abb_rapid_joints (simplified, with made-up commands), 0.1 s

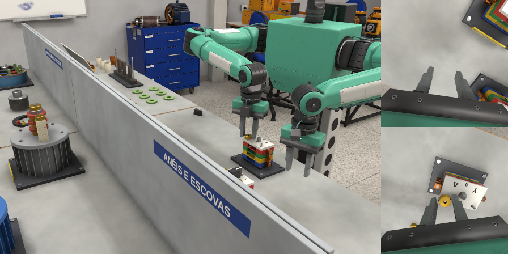R joints 95 3 -98 83 -84 83 -118, 563 107 110, 0 1 -100, -29 96 1, 31. L joints 108 51 -117 93 -80 76 46, 628 343 104, 0 0 -100, 13 -99 0, 44. Torso joints 567. Base. Camera 1447 793 622, -61 -68 -40, -74 67 1
T_ROB_R: MoveAbsJ [95.4,3.5,-97.8,83.3,-83.9,82.6,-117.6], v10, fine, tool0;
T_ROB_R: g_MoveTo 30.7;
T_ROB_L: MoveAbsJ [107.8,50.7,-117.4,92.9,-79.8,76.0,46.1], v10, fine, tool0;
T_ROB_L: g_MoveTo 44.5;
Set_torso [567.2];
Set_base [0.0,0.0,0.0];

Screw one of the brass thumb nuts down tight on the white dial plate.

T_ROB_R: MoveAbsJ [95.1,3.3,-97.5,83.0,-84.0,83.2,-126.1], v20, fine, tool0;
T_ROB_R: g_MoveTo 0.0;
Set_base [0.0,-0.1,0.0];
